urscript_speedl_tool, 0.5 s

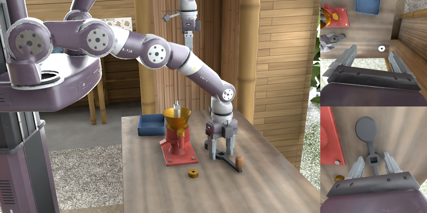R 184 538 967, 0 100 0, 93 0 37, 58. L 104 235 1272, 0 100 0, 8 0 100, 94. Base. Camera 552, -2 35 94, 100 5 0

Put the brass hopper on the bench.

speedl(in_tool([0.000, 0.000, -0.077, -0.06, 0.01, -0.13]), a=5) # right
rq_move(98) # right
speedl(in_tool([0.000, 0.000, 0.000, 0.00, 0.00, 0.00]), a=5) # left
rq_move(0) # left
set_base([0.000, 0.000, 0.000])
